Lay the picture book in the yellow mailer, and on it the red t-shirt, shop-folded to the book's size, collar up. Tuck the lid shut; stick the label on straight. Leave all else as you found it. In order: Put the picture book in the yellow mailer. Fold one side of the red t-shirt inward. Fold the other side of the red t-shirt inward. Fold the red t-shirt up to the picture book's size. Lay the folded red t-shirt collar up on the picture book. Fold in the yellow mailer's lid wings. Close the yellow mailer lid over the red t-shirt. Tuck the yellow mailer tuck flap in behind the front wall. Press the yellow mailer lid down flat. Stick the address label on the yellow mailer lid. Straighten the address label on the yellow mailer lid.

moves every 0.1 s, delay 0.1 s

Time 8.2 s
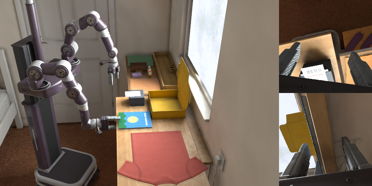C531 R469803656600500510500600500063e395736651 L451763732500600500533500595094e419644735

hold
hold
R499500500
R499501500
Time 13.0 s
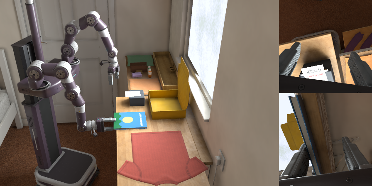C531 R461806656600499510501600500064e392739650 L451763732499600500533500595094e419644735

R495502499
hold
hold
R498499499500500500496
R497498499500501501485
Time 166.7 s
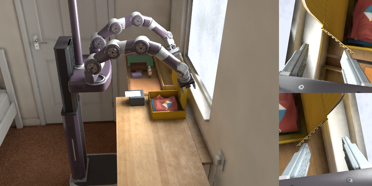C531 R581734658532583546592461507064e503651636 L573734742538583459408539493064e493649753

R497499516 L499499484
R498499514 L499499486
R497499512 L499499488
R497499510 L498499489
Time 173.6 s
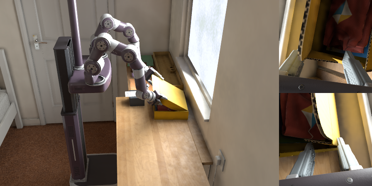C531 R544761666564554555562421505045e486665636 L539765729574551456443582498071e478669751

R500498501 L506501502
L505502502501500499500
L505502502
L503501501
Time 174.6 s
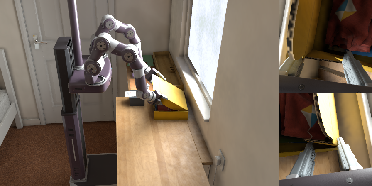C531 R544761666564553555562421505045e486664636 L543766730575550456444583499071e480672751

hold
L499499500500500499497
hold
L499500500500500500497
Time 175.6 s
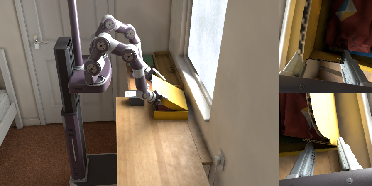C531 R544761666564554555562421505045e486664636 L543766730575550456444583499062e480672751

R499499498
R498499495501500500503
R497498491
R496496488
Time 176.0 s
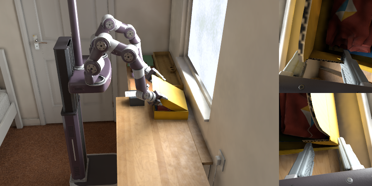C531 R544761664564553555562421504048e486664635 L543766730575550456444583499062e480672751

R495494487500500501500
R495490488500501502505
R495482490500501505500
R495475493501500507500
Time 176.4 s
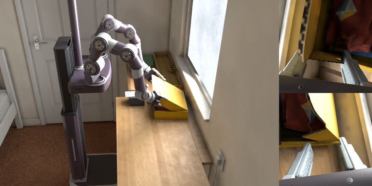C531 R542758658563555555564423504053e485661631 L543766730575550456444583499062e480672751

R496472497501500508500
R498472501501501508503
R498473509501500508500
R498475516501500508500
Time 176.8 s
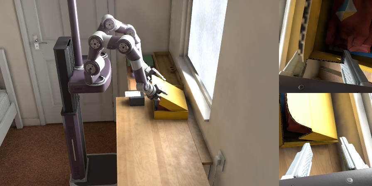C531 R541746657557561555573431502056e481649631 L543766730575550456444583499062e480672751

R499477521501500508500
R499481523501500507500
R498487524500500506500
R498491525500500505500
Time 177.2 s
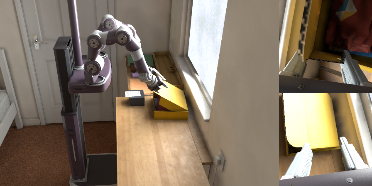C531 R540737667549567555580440501056e478639637 L543766730575550456444583499062e480672751

R499493525501500504500
R499493527501500504500
R498494528501500504500
R499495529501500504500
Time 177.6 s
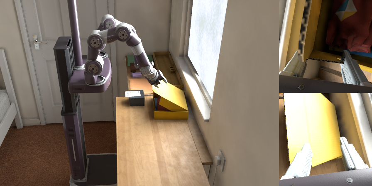C531 R540734679545570555584446501056e477635644 L543766730575550456444583499062e480672751

R499496529500500504500
R498497529500500503500
R498498528501500503500
R499499527501500504500
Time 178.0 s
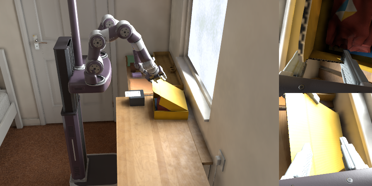C531 R539733692540573555587451500056e478634651 L543766730575550456444583499062e480672751

R499502526501500503500
R498505526501500502500
R498507524500500503500
R498507521
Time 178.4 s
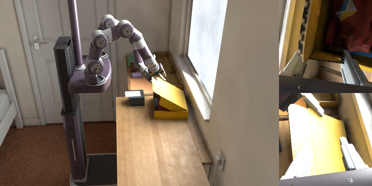C531 R539735704537574556590456500056e479635658 L543766730575550456444583499062e480672751

R498507516501500502500
R498505513
R499503508
R499502504500500500500
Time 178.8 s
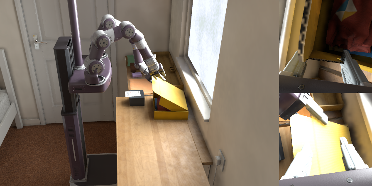C531 R539738711534575556591459500056e481638663 L543766730575550456444583499062e480672751

R499500502
hold
hold
hold
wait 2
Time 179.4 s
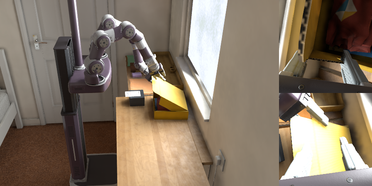C531 R539739712534575556591459500056e481639664 L543766730575550456444583499062e480672751

R499500499
hold
hold
R498499499
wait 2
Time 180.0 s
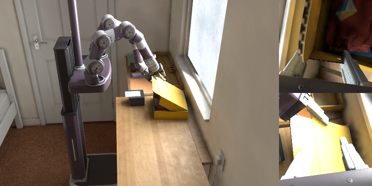C531 R539739712534575556591459500056e481639664 L543766730575550456444583499062e480672751

hold
R498500501
R496501502500500501500
R494501503
R493503503
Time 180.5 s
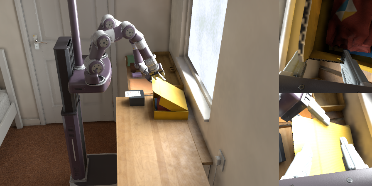C531 R538739713534576556592460500056e481639664 L543766730575550456444583499062e480672751

R493504504500501501500
R493504503
R493505502
R493505501
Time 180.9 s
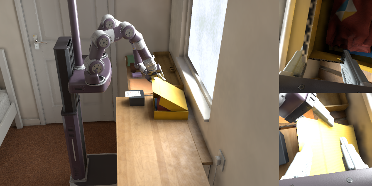C531 R535741714533576556592461499055e480640665 L543766730575550456444583499062e480672751

R493506501500500501500
R493507500
R493509500
R494510499
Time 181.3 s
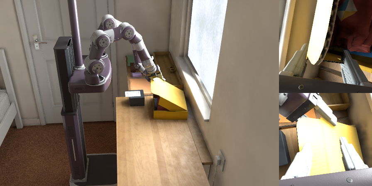C531 R534744715533576556592461498055e480642666 L543767730575549456445583499062e480672751

R494510499499500500500
R495511499
R496511499500500500500
R496511499500500499500
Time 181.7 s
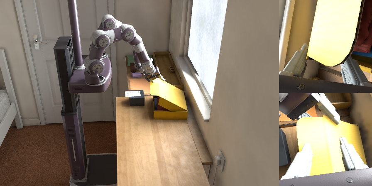C531 R533747715534576555592460498055e480644666 L543767730575549456445583499062e480672751

R496511499
R497512499500500499500
R498512499500500498500
R500511499499500497500
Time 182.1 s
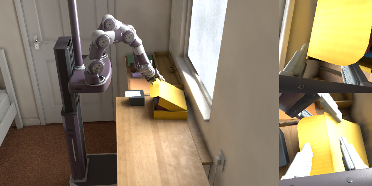C531 R533751715536575556591458498055e480648666 L543767730575549456445583499062e480672751

R501510499499500497500
R502510499500500497500
R504510498500500497500
R505509498
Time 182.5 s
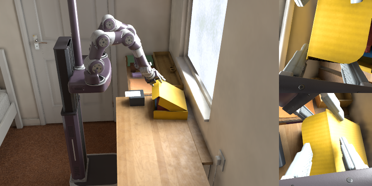C531 R534755715539573556589454498055e480652667 L543767730575549456444583499062e480672751

R506508498499500498500
R507507499500500499500
R507506498
R507504498
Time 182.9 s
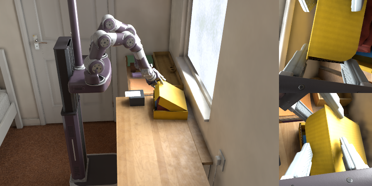C531 R537757715540573556588453498056e482655667 L543766730575550456444583499062e480672751

R506504499
R505503499
R503503499500500501500
hold
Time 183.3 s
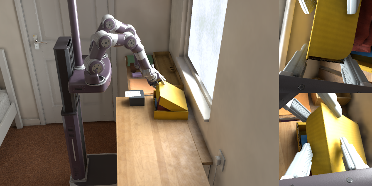C531 R539758715540573556588453499056e483657667 L543766730575550456444583499062e480672751

R501501499
hold
hold
R501501499
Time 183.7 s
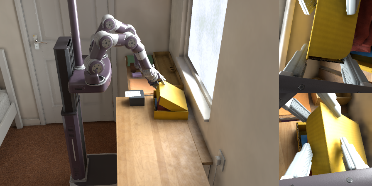C531 R539758715539573556589454499056e484657667 L543766730575550456444583499062e480672751

hold
R502502499
L497499499500500500515
hold
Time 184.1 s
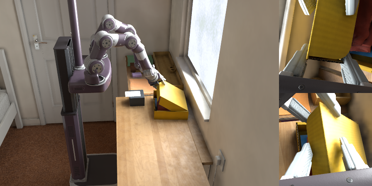C531 R540759715539573556589454499056e484657667 L543766730575550456444583499062e480672751

L498499500
hold
R501500500
hold
hold
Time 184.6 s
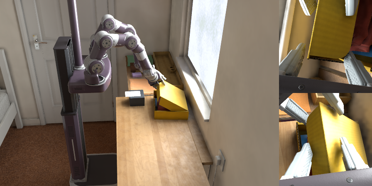C531 R540759715539573556589454499056e485657667 L543766730575550456444583499077e480672751

hold
hold
L498499500
L497498502
L496497504e494500503
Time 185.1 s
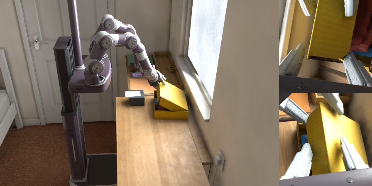C531 R540759715539573556589454499056e485657667 L543766730575550456444583499077e480672751

Re502499501 L495497506e492500504
L495496509e494499506
R500500499 L494496510
R499501499500500499500 L494496511
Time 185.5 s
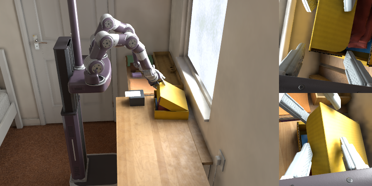C531 R540759715539573556589454499056e485657667 L541765733575550456444583499077e477671753

R499501499500500498500 L494496511
R498502499500500498500 L495496511
R498504499501499497500 L495495510
R497506499502499496500 L496496509
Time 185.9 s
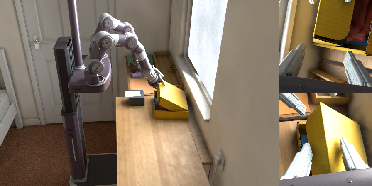C531 R540760715540572556588452498056e484658667 L539764739575550456444583498077e476669757

R496506499502499496500 L496497508
R496507499502498496500 L497497505
R496507499502498495500 L498498503
R497507499502499495500 L499499501
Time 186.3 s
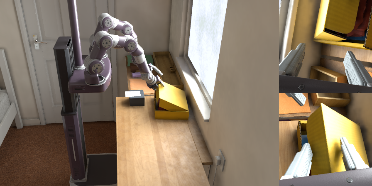C531 R538763715543568559585447499056e484662666 L537762742575550456444583498077e474668759

R497507499502499496500
R497506499502499496500
R497506498502499495500
R497507498502498495500
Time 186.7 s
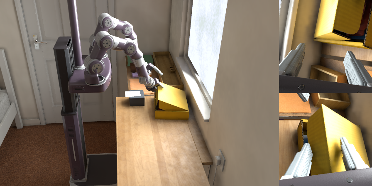C531 R537766715547563562581442498056e483667666 L537762743575550456444583499077e474668760

R497507499501498496500
R498505499501499496500
R497505499502499497500
R498503499501499498500
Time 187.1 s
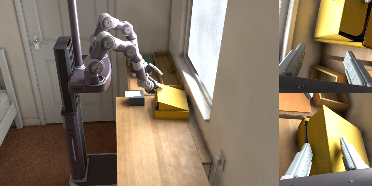C531 R536769714549558565577436499056e483671665 L537762743575550456444583499077e474668759

R499501500
R499501500500500499500
hold
hold
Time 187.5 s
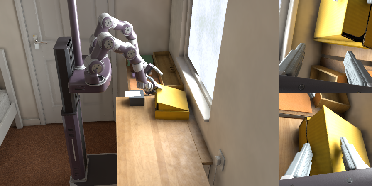C531 R536770714550556566576435499056e483673665 L537762743575550456444583499077e474668759

R500499500
hold
hold
L500499499
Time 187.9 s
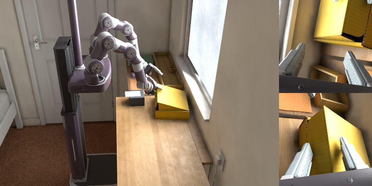C531 R536770714550556566576435499056e483673665 L537762743575550456444583499077e474668759

hold
hold
L499499499
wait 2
R501499499
hold
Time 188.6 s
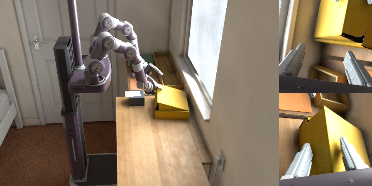C531 R536770714550556566576435499056e483673665 L537762743575550456444583499077e474668759

R503500499
R504500499
R505499499
R505499499
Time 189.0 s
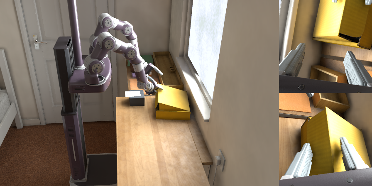C531 R537770714550556566576435499056e484674665 L537762743575550456444583499077e474668759

R505499499
R504499499
R505499499
R506499499
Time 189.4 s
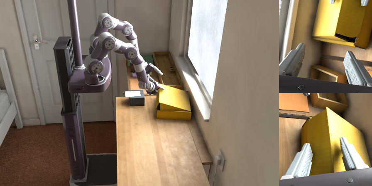C531 R539770714549557566576435499056e485674665 L537762743575550456444583499077e474668759

R506499499
R506500499
R506500499
R505500499
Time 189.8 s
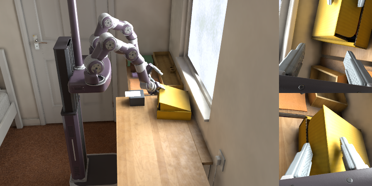C531 R541770714549557566576435499056e486674665 L537762743575550456444583499077e474668759

R504500499
hold
R502499500
hold
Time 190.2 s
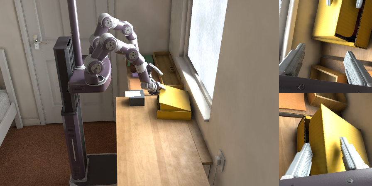C531 R542770714549557566576435499056e486675664 L537762743575550456444583499077e474668759

hold
hold
R501500500500501499500
R501501500
R500503500501503500500
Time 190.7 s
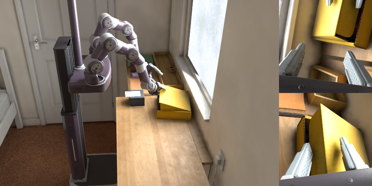C531 R542771714550557566576435499056e486675665 L537762743575550456444583499077e474668759

R500503501501504501500
R499502501500502504500
R499500500500501506500
R500500500500501507500
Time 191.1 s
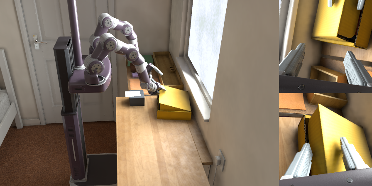C531 R542772714549559564579439496056e486675665 L537762742575550456444583499077e474668759

R500501500500501508500
R499501500500501508500
R499501500499501508500
R499501500499500507500
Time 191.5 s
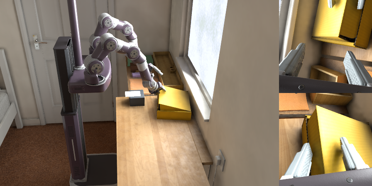C531 R542772715543565563586448495056e488673666 L537762743575550456444583499077e474668759

R499502500500500507500
R498503500500501508503
R497503499499501509500
R497502499499501508500
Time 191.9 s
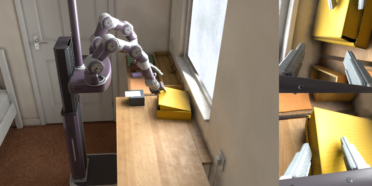C531 R542773715535570563591459495059e491672666 L537762743575550456444583499077e474668759

R497503499499501508500
R497503500499501508500
R497503500499501508505
R497503500499500507500
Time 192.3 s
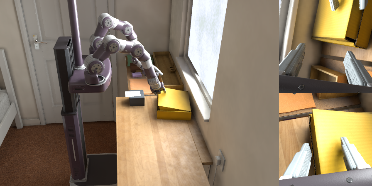C531 R541775715527575561595470494064e494670667 L537762743575550456444583499077e474668759

R497504500498500507500
R497505500498501507500
R498505499498501505500
R498506499498500504500
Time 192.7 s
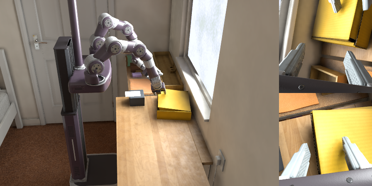C531 R540777715520579558598480494064e497670668 L537762743575550456444583499077e474668759

R498506499499500503503
R498505500499500502500
R499505500
R499505500
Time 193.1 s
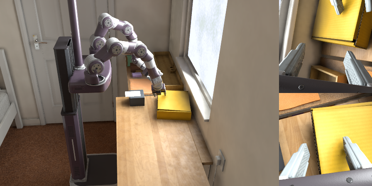C531 R540779715517581556599484495067e499672669 L537762743575550456444583499077e474668759

R499503500
hold
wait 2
R499501499
hold
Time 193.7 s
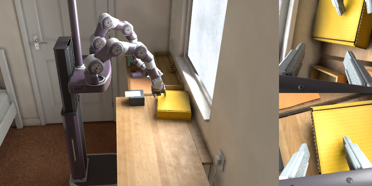C531 R540781715517581556598484494067e499673669 L537762743575550456444583499077e474668759

R499502500
hold
R499501499
R499501499
